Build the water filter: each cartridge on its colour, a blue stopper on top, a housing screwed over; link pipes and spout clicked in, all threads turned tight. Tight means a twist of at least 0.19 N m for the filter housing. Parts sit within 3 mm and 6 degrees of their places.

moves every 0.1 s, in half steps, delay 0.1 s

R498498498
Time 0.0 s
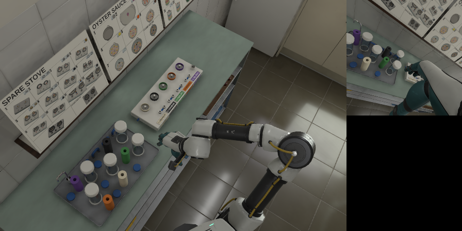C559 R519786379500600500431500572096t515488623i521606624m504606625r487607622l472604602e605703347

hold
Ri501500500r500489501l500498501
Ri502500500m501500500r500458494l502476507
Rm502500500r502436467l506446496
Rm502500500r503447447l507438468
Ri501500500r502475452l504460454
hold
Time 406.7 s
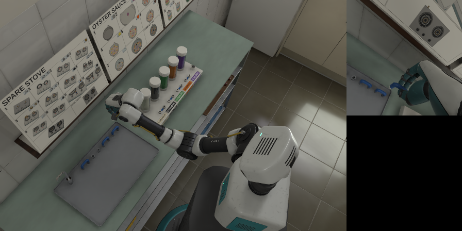C559 R459817443500600500417500556006t515536624i523557625m505556625r490542556l478542551e542803394

R572454579
R573460583500498500500
R571466585
R572472589
R570480589
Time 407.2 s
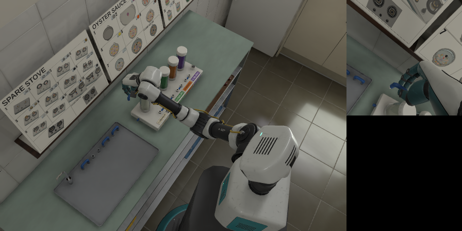C559 R476808465500600500417500555006t515536624i523557625m505556625r490542556l478542551e557800417

R566484592500498500500
R565490594
R565496596
R565498596500500500500
R565496596
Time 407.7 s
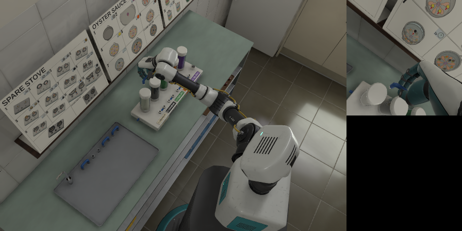C559 R492806489500600500416500554006t515536624i523557625m505556625r490542556l478542551e576788437

R565494594t501523490r500501500
R564492590
R564490589
R555490572500498500500
R539492548
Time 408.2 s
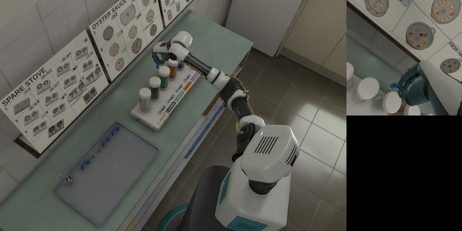C559 R508805512500600500416500554006t514536624i523557625m505557625r490543556l478542551e586774446

R520494523
hold
hold
hold
hold
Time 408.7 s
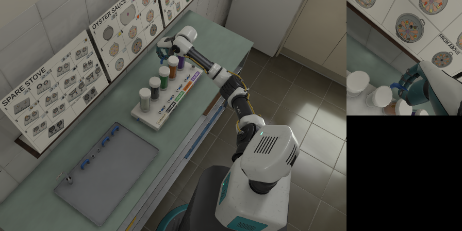C559 R512805517500600500415500553006t514536624i523557625m505557625r490543556l478542551e586771447

hold
B495497500
B487492500
B479487500
B473483499
B468480499
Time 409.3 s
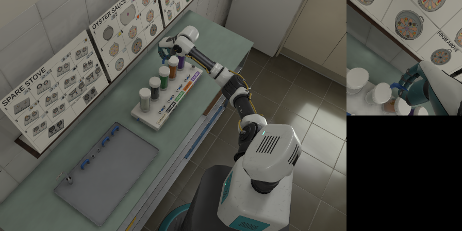C559 R516805518501600500415501553006t514536624i523557625m505557625r490543556l478542551e592771448

B464479499
B464478500
B466479500
B469481500
B475485499
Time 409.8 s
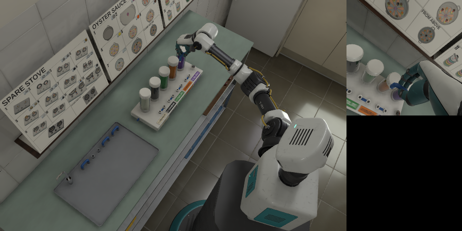C559 R538805524500600500416500554006t514536624i523557625m505557625r490543556l478542551e611771454

B482489499
R495498497502500500500 B490494500
hold
R493498495
hold
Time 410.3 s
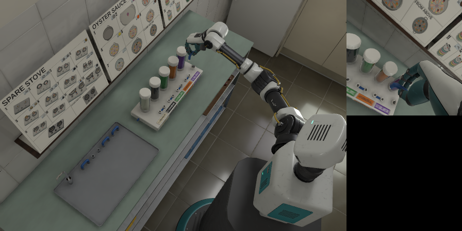C559 R547805527500600500416500554006t514536624i523557625m505557625r490543556l478542551e621772456

hold
hold
hold
hold
hold
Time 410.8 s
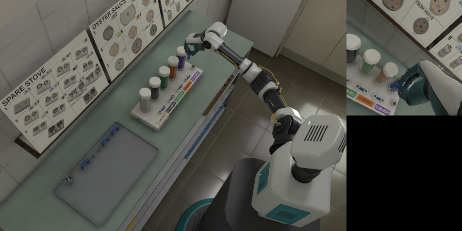C559 R546805527500600500416500554006t514536624i523557625m505557625r490543556l478542551e621771456

hold
R501510496
R502530498
R504562499
R504584499
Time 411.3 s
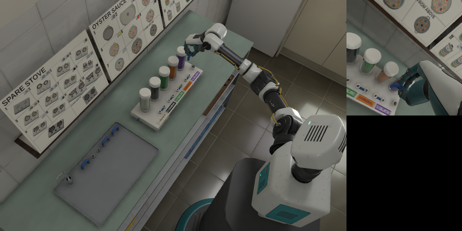C559 R546808527500600500416500554006t514536624i523557625m505557625r490543556l478542551e621772456

R506600499
R504604501
R504604499
R504596497
R504574497
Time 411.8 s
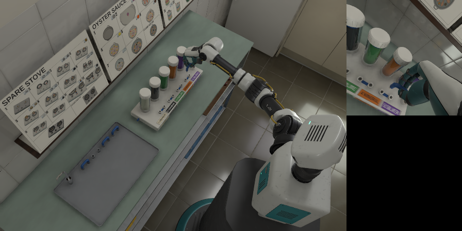C559 R547832528500600500416500554006t514536624i523557625m505557625r490543556l478542551e616781451

R502548498
R500518498
R501504496
Rt501522491i498487495m501489495
hold
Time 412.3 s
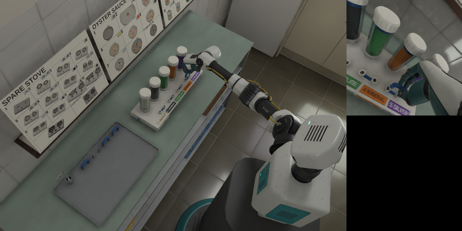C559 R547844528500600500416500554006t514536624i523557625m505557625r490543556l478542551e611784448

hold
hold
R505498495503506504500
R507500493503512506500
R507502493503510506500
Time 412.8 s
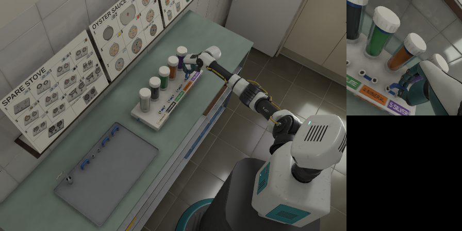C559 R547844528499600501416499555006t514536624i523556625m507557625r490543556l478542551e612785448

R503500495
R501502496
R499502496
R499502496
R501502496
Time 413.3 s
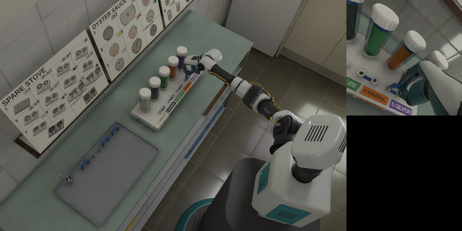C559 R548846528497600502419496558006t514536624i523556625m507557625r490543556l478542551e615787447

R501504496
R501506496
R501508496
R501508496
R501506496
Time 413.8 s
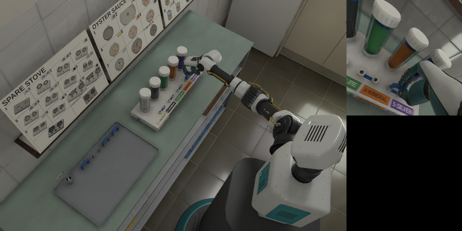C559 R548848528497600502419496558006t514536624i523556625m507557625r490543556l478542551e613787447

R501504496
R501502496t503523491i499488495m498488494
R501502496
hold
hold
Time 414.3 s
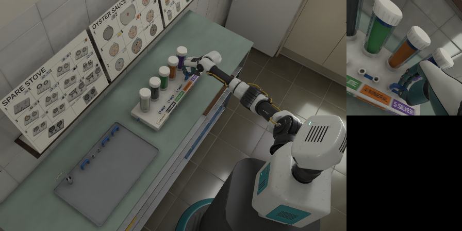C559 R548849528497600502419496558006t514536624i524556625m506557625r490543556l478542551e612787447

R501506496
R501512496i497490496
R503518495
R503524493
R503526495
R501530496t504524490i498489496
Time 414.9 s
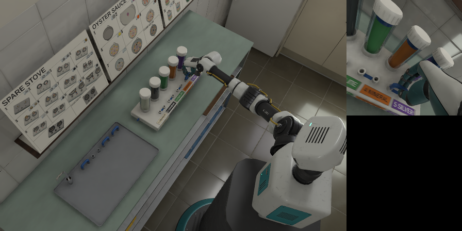C559 R548850528496600503419495558005t514536624i523556625m506557625r490543556l478542551e611787447

R501528496
R501524496
R503514493
R503502493
R503492495
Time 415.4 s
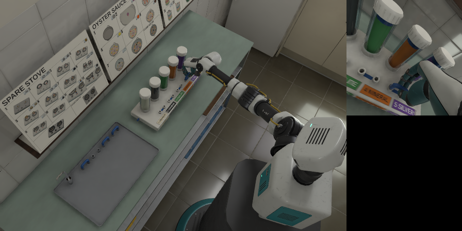C559 R548850528496600503419495558005t514535624i523555625m506556624r490543556l478542551e610787446

R503486495
R501484494
hold
hold
Rt502519494i499491497m500491496
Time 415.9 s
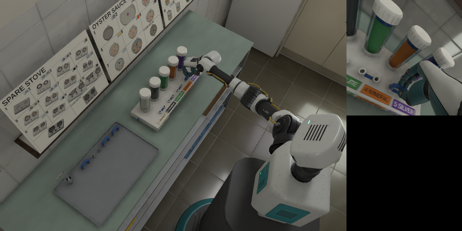C559 R548849528497600502419497558006t514535624i523556625m506557625r490543556l478542551e613787447

R501486496500500500500t501506498i500497499m500497499
Rt500499500i500501500m500501500
Rt500497500i499503500m499503500
Rt500496500i500505500m500505500
Rt501491500i500511500m500510500r500498503l501498502
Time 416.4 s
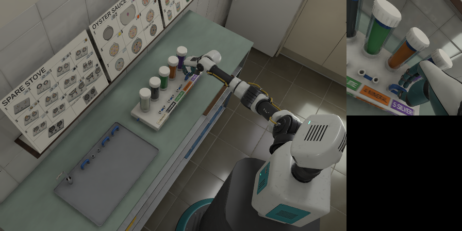C559 R548848528497600502419496558011t514532624i523558625m506559625r490543556l478542551e613787447

R503500495t501493500i501509500r500497504l500499503
Rr500498506l501498506
Rt500499500l500499505
Rr500500503l500499502
R501492496r500500502l500500502
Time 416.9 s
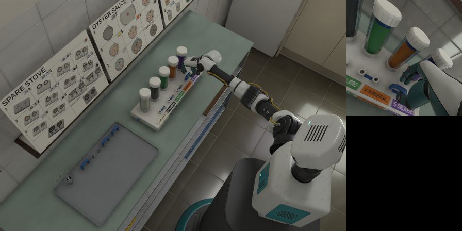C559 R548848528497600502419497558028t515525624i524568625m506568625r490540562l479539557e613787447

R501480496r500500502
R501460496r500500502
R501430494r500500502l500500502
R500404490
R497388482
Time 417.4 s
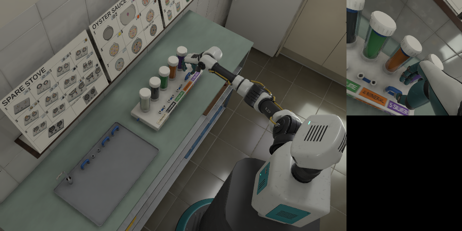C559 R548839527497600502419497558028t515525624i524568625m506568625r490540565l478539559e617786448

R494382475l501500500
R490386463
R486394452
R479404435
R474420421
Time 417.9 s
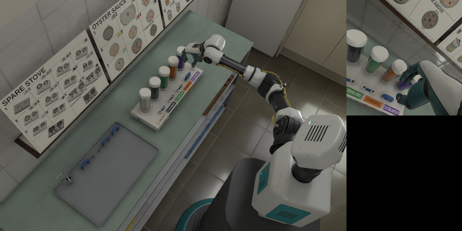C559 R545813519497600502419496558028t515525624i524568625m506568625r490540566l479539559e630774455

R468436406
R466450398498498498500
R465456392
R465460392
R467462392
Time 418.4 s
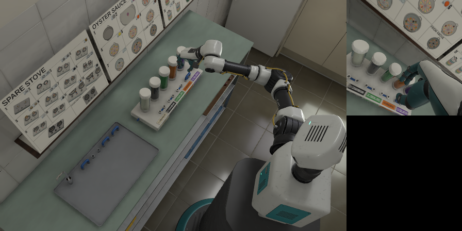C559 R537799496498600502418497558028t515525624i524568625m506568625r490540566l479539559e635767457

R467464390
R467466390
R463472393500498498500
R454488410
R444504422
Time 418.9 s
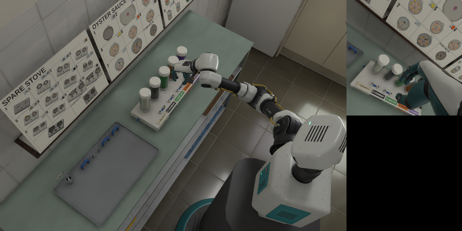C559 R529791470498600502418497558028t515525624i524568625m506568625r490540566l479539559e619787448

R435522438
R423538450500500498500
R413554464500500498500
R407564477
R409570491
